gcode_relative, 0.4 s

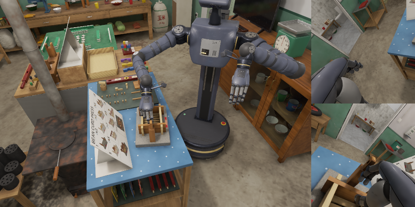R 675 -199 132, 19 14 -97, 92 33 22, 29, tips 15 25 125, 24 69 125, 6 69 126, -10 40 66, -21 40 59. L 520 200 297, 0 0 -100, -100 0 0, 96, tips 15 12 123, 21 -106 124, 4 -106 125, -13 -107 122, -28 -104 102. Base. Camera 1402 176 957, -68 -32 -65, -38 92 -5

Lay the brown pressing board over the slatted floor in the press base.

T1 G91 G1 X-52.2 Y-52.4 Z6.4 A-1.3 B1.5 C2.2 S50.0
T1 M100 (thumb) 0.0 -3.0 0.0
T1 M100 (index) 0.0 3.5 0.0
T1 M100 (middle) 0.0 3.0 0.0
